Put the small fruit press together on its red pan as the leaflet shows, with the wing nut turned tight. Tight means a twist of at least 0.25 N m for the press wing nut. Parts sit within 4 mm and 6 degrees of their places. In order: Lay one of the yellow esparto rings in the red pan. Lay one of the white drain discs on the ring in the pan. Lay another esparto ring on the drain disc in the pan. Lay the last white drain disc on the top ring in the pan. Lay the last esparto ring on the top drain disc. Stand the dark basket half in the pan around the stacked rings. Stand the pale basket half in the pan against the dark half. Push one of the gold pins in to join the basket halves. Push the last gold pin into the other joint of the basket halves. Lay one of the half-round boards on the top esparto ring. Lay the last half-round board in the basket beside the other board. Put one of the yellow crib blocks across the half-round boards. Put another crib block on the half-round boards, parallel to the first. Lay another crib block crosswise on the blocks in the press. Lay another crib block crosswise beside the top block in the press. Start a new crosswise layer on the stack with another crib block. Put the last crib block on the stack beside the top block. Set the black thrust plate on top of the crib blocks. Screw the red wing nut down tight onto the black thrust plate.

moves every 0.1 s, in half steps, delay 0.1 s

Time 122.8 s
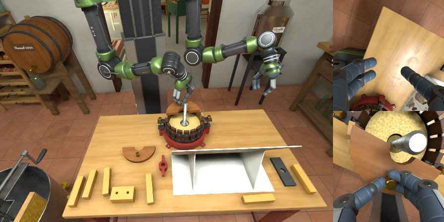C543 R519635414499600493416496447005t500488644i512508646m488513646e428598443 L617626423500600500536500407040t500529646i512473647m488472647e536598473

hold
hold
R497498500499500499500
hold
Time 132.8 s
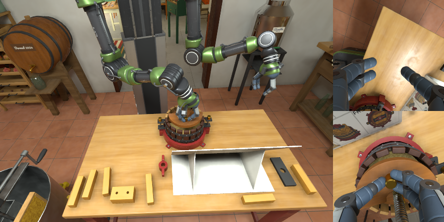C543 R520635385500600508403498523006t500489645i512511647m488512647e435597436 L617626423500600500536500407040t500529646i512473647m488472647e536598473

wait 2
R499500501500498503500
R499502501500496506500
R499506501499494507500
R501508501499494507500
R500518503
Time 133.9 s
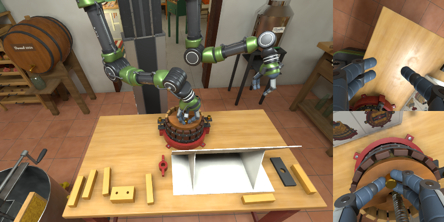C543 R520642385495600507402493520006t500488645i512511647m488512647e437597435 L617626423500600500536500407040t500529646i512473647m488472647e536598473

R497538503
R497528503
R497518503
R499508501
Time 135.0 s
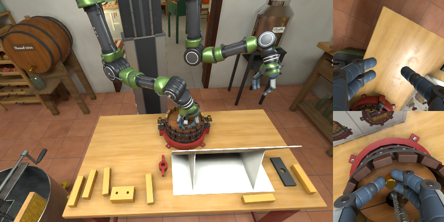C543 R520649385495600507402494520010t500487645i512513647m488514647e436597436 L617626423500600500536500407040t500529646i512473647m488472647e536598473

Rt500496500i500504500m500504500
hold
hold
Rt500499500
Rt500499500
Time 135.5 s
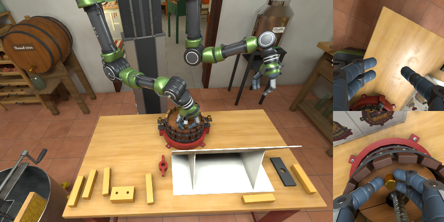C543 R520649385495600507402493520018t500482645i512517647m488518647e436597436 L617626423500600500536500407040t500529646i512473647m488472647e536598473

R497498503t500499500
R497490503
R496478502t500499500
R486462495500498500500
R468450487499496499500
R441450472499492499500
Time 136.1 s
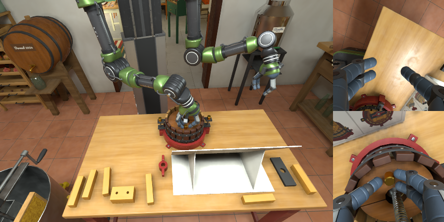C543 R519645385495600507402494519019t500481645i512517647m488518647e435597436 L617626423500600500536500407040t500529646i512473647m488472647e536598473

R414458458499488499500
R395480443497484497500
R386502432497482497500t500496500i500504499m500504499
R391528423497482497500t500490500i500511499m500510499
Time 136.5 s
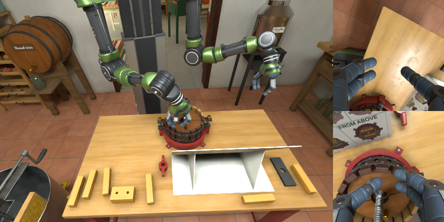C543 R504639376496600505401496512020t500481645i512517647m488518647e430598438 L617626423500600500536500407040t500529646i512473647m488472647e536598473

R399546414497482497500i500510500
R413560405497482497500
R424564397496482496500
R438566388494482497500
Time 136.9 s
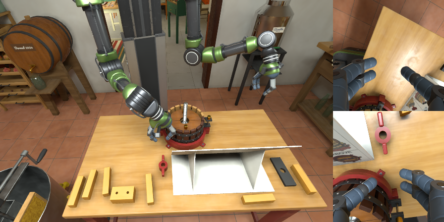C543 R487647361498600504400498500039t500472645i512527647m488527646e430597433 L617626423500600500536500407040t500529646i512473647m488472647e536598473

R446564384494482497500
R456560386496484499500
R465552397496486499500
R476538420496490499500
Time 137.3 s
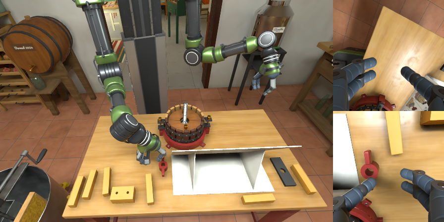C543 R478659340500600502401500490039t500471645i512527647m488528646e433593416 L617626423500600500536500407040t500529646i512473647m488472647e536598473

R484524447
R491512472497496500500
hold
hold
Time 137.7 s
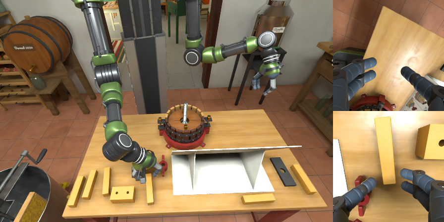C543 R475664330500600500401500486039t500471645i512527647m488528646e434591409 L617626423500600500536500407040t500529646i512473647m488472647e536598473

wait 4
R500498503
hold
hold
R499500501
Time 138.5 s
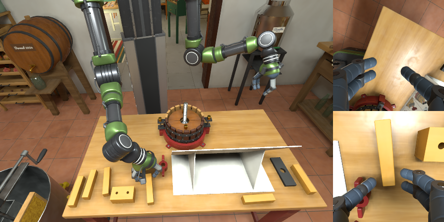C543 R475664330500600500401500485039t500471645i512527647m488528646e434591409 L617626423500600500536500407040t500529646i512473647m488472647e536598473

hold
hold
R499506501
R499516501
R499530501
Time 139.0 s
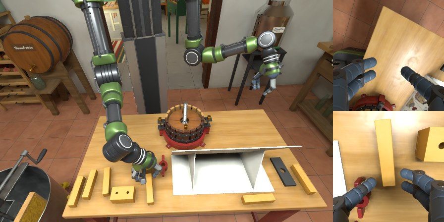C543 R475665330500600500401500485039t500471645i512527647m488528646e434591409 L617626423500600500536500407040t500529646i512473647m488472647e536598473

R499536501t500504500i500496500m500497500
R499532501i500495500m500496500
R499520501t500504500i500495500m500496500
R499510501t500504500i500495500m500496500
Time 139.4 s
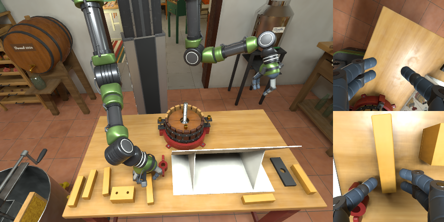C543 R475671330500600500401500485033t500474645i512524647m488525646e435590407 L617626423500600500536500407040t500529646i512473647m488472647e536598473

Rt500504500i500495500m500496500
Rt500504500i500495500m500496500
Rt500504500i500495500m500496500
Rt500499500i500499500m500496500
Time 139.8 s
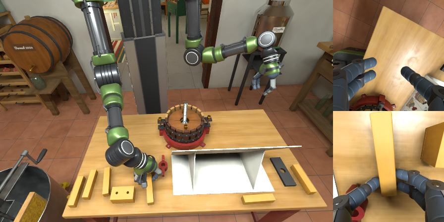C543 R475671330500600500401500485025t500478645i512519647m488521646e435590407 L617626423500600500536500407040t500529646i512473647m488472647e536598473

R499498501t500499500m500496500
R499494501t500505498i500495498m500498499
R499486501t500517494i500487496m500491497
R500466503t500527488i500480492m500484493
R500446508t500528487i500477491m500480492
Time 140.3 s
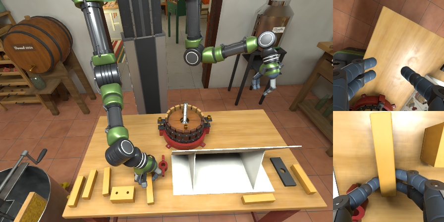C543 R475670330500600500401500485021t500480645i512518647m488518646e434590408 L617626423500600500536500407040t500529646i512473647m488472647e536598473

R507424525501502499500t500526488i500476490
R510410548t500525488
R518404574500502500500
R525408597500504500500
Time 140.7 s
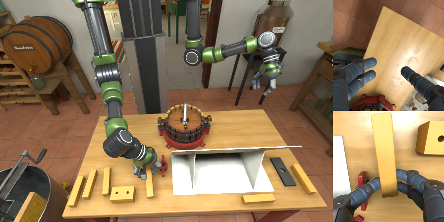C543 R477657335500600500401500486020t500481644i512518647m488518646e433594417 L617626423500600500536500407040t500529646i512473647m488472647e536598473

R532412612500504500500
R537412616500504500500
R542412616500504500500
R547412614503504500500
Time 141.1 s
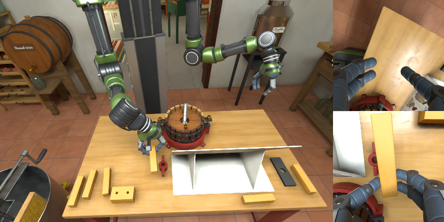C543 R483641354500600499401500489020t500482644i512518647m488518646e429597433 L617626423500600500536500407040t500529646i512473647m488472647e536598473

R552412611503504500500
R558412608503504500500
R565412604501504499500
R571412599501506499500
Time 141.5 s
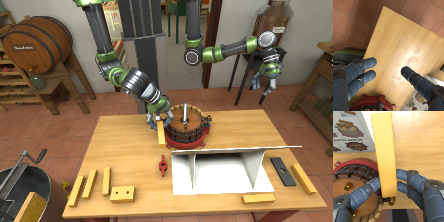C543 R492625374500600500400500491020t500482644i512518647m488518646e428598439 L617626423500600500536500407040t500529646i512473647m488472647e536598473

R578412595
R584416589501504499500
R592432586501504499500
R595454586501506499500i500476489m500479491
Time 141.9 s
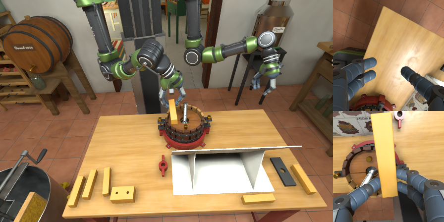C543 R507610390500600499400500494020t500482644i512518647m488518646e433598437 L617626423500600500536500407040t500529646i512473647m488472647e536598473

R595492580
R587530570501504499500
R567574554
R547606538
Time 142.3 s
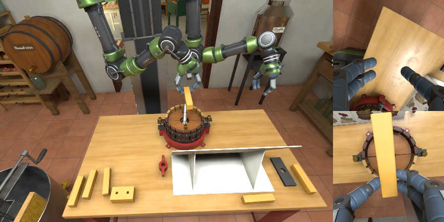C543 R524610404500600500400500497020t500481644i512518647m488518646e439597438 L617626423500600500536500407040t500529646i512473647m488472647e536598473

R526624522
R513622512
R504598507
R500568503499502499500
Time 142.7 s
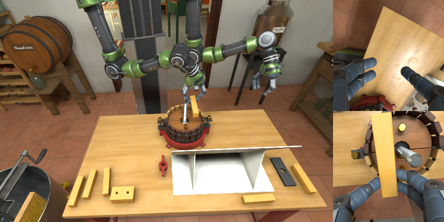C543 R529630408500600500400500497020t500481644i512518647m488518646e435598440 L617626423500600500536500407040t500529646i512473647m488472647e536598473

R497536500
hold
hold
hold
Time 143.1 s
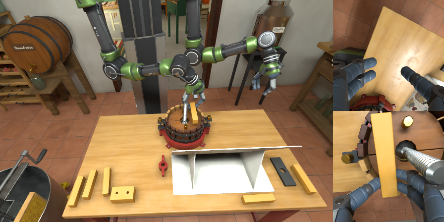C543 R529637408500600500400500498020t500481644i512518647m488518646e434598441 L617626423500600500536500407040t500529646i512473647m488472647e536598473

hold
Rt500524489
R499500501
R499500501497500500500
R499502501494500503500
R499506501492500503500
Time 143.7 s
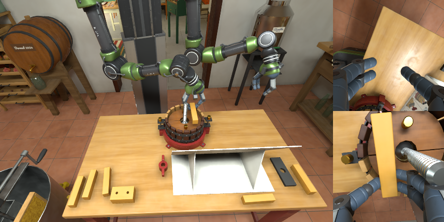C543 R529637408499600499400499498020t500481644i512518647m488518646e434598441 L617626423500600500536500407040t500529646i512473647m488472647e536598473

R499512501492502503500
R497522503494502503500
R497530503
R497536503
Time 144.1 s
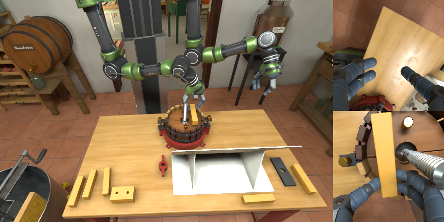C543 R529641408497600495400497499020t500481644i512518647m488518646e433598441 L617626423500600500536500407040t500529646i512473647m488472647e536598473

R499534501
R497526500
R497516500
hold
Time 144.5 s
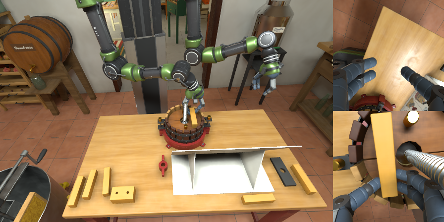C543 R530646408497600495400497499020t500481644i512518647m488518646e433598441 L617626423500600500536500407040t500529646i512473647m488472647e536598473

R499502501499500499500
hold
hold
hold
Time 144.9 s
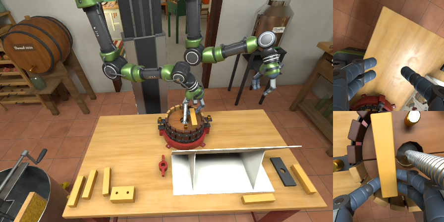C543 R530647408497600495400497499020t500481644i512518647m488518646e433598442 L617626423500600500536500407040t500529646i512473647m488472647e536598473

Rt500512495i500487495m500489496
Rt500501500i500499500m500499500
Rt500499500i500501500m500501500
Rt500498500i500503500m500503500
Rt500498500i500503500m500503500
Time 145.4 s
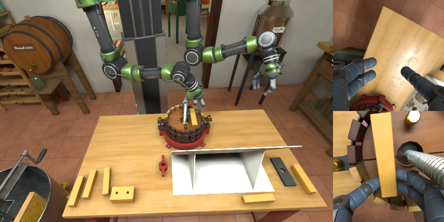C543 R530647408497600495400497499024t500478645i512520647m488520646e433598442 L617626423500600500536500407040t500529646i512473647m488472647e536598473

Rm500503500
hold
Rt500499500i500503500
R496494502t500498500m500501500
R496484502t500498501
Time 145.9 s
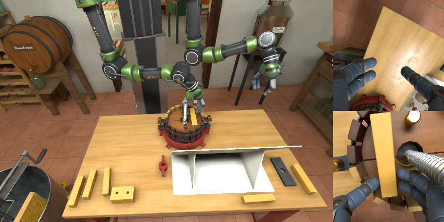C543 R530647408497600495400497499030t500477645i512524647m488523646e433598442 L617626423500600500536500407040t500529646i512473647m488472647e536598473

R492468503
R483452503
R459444503500498500500m500501500
R429448505
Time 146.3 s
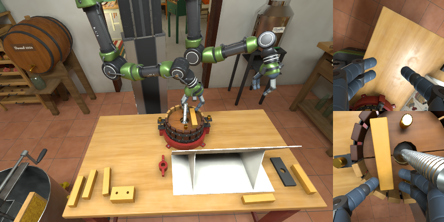C543 R527639409498600494400498499032t500475646i512524647m488524646e431598442 L617626423500600500536500407040t500529646i512473647m488472647e536598473

R397462505501496501500
R373482502503496500500
R361494488503496500500t500496500i500504500m500504501
R359502472503496500500
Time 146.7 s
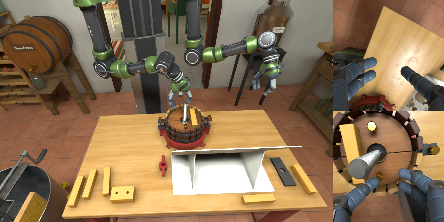C543 R506635408498600496400498497034t500474646i512525647m488525646e415598449 L617626423500600500536500407040t500529646i512473647m488472647e536598473

R367506455501494501500m500503500
R376510436501494501500
R388514418500494500500
R400522402500494500500
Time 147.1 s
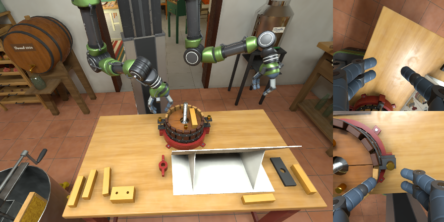C543 R484636398499600497400499493040t500471646i512528647m488528647e409596461 L617626423500600500536500407040t500529646i512473647m488472647e537598473

R411530390501494501500
R421538383501494501500
R425542378
R429544377501496501500
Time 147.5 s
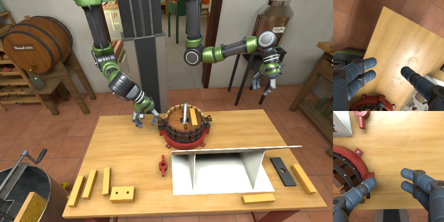C543 R469642378500600498401500490040t500471646i512528647m488528647e419598456 L617626423500600500536500407040t500529646i512473647m488472647e537598473

R429544377501494501500
R428542378
R424542380500494500500
R421542383500494500500
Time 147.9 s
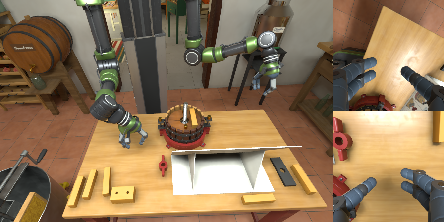C543 R456650356500600500401500487040t500471646i512528647m488528647e424598439 L617626423500600500536500407040t500529646i512473647m488472647e536598473

R417544387500494500500
R413544391
R412542401500496500500
R415538410500496500500
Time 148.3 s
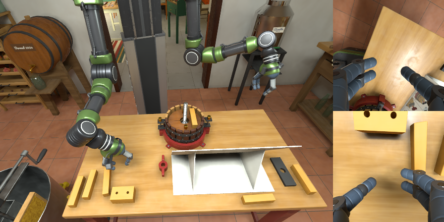C543 R441659336501600501401501483040t500471646i512528647m488528647e423595419 L617626423500600500536500407040t500529646i512473647m488472647e536598473

R427532429500496500500
R444522448499496501500
R466512471
R484504488
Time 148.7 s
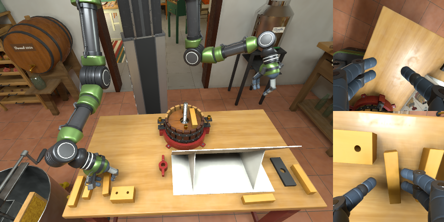C543 R431664325501600501402501481040t500471646i512528647m488528647e420590406 L617626423500600500536500407040t500529646i512473647m488472647e536598473

hold
R499498501500500500500
hold
hold
R499508501
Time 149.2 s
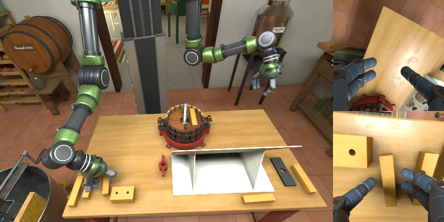C543 R430664325501600501402501481040t500471646i512528647m488528647e420589405 L617626423500600500536500407040t500529646i512473647m488472647e536598473

R500518503
R500532503
R500538503t500505500i500495500m500496500
R500532503i500494500m500495500
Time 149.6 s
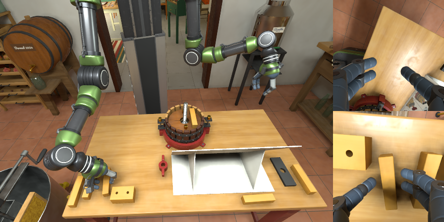C543 R430668325501600501402501481040t500471646i512528647m488528647e420589404 L617626423500600500536500407040t500529646i512473647m488472647e536598473

R500520503t500505500i500494500m500495500
Rt500506500i500494500m500495500
R499502501t500505500i500494500m500495500
R499500501t500505500i500494500m500495500
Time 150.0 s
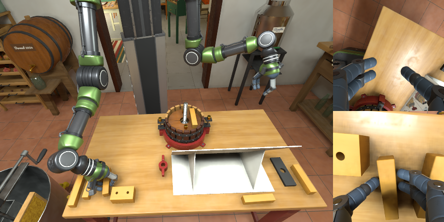C543 R430671325501600501402501481026t500478646i512521647m488522647e420588403 L617626423500600500536500407040t500529646i512473647m488472647e536598473

Rt500501500i500499500m500495500
Rt500506498i500495498m500497499
Rt500517493i500487495m500489496
R500496503t500526487i500479491m500482492
R500486503t500528485i500477490m500479491
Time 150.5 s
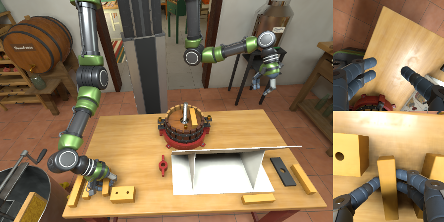C543 R430672325501600501402501481021t500481645i512519647m488519646e420588403 L617626423500600500536500407040t500529646i512473647m488472647e536598473

R500466503t500527487
R503446503t500525488i500476490m500478491
R515426514
R532418530
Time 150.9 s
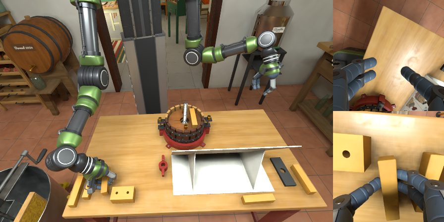C543 R430665325501600501402501481020t500482644i512519647m488519646e420590406 L617626423500600500536500407040t500529646i512473647m488472647e536598473

R557420553500502500500
R579432571501506501500
R595442586500506500500
R602450593500506500500
